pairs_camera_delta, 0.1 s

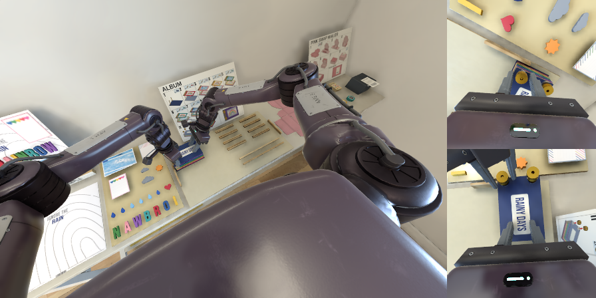R -154 -11 748, -44 67 60, -51 -73 45, 34. L -231 58 701, 0 53 85, -79 -52 32, 35. Base. Head -31 58. Camera 700, 0 -53 -85

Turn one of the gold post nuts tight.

R: position x=+1 y=+2 z=+3 rotation rx=+0.0 ry=+0.3 rz=-0.2 | L: position x=-1 y=+0 z=+1 rotation rx=+0.0 ry=-14.5 rz=-23.3 grip=-35 | base forward=+0 left=+0 turn_left=+0.0
